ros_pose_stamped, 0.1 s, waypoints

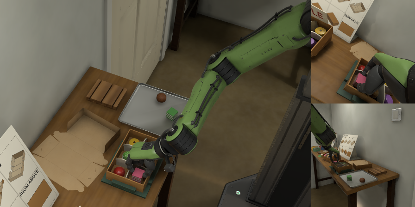R 398 -510 865, 6 -1 -100, 3 -100 1, 15, tips 15 26 124, 15 69 126, 6 44 68, -10 41 60. Base. Camera 1146 -252 2074, -64 -20 -75, -38 92 8
pose: {position: {x: 0.3979, y: -0.5097, z: 0.8646}, orientation: {x: 0.999, y: 0.013, z: 0.031, w: 0.004}}
gripper: {position: 0.0149}
thumb: {thumb_x: 0.0149, thumb_y: 0.0263, thumb_z: 0.1243}
index: {index_x: 0.0151, index_y: 0.0686, index_z: 0.1256}
middle: {middle_x: 0.0062, middle_y: 0.0440, middle_z: 0.0676}
ring: {ring_x: -0.0099, ring_y: 0.0412, ring_z: 0.0602}
base: {forward: 0.0000, left: 0.0000, turn_left: 0.000}

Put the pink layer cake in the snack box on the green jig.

pose: {position: {x: 0.3979, y: -0.5100, z: 0.8664}, orientation: {x: 0.999, y: 0.013, z: 0.031, w: 0.005}}
gripper: {position: 0.0159}
thumb: {thumb_x: 0.0149, thumb_y: 0.0243, thumb_z: 0.1243}
index: {index_x: 0.0151, index_y: 0.0696, index_z: 0.1256}
middle: {middle_x: 0.0061, middle_y: 0.0440, middle_z: 0.0675}
ring: {ring_x: -0.0099, ring_y: 0.0403, ring_z: 0.0606}
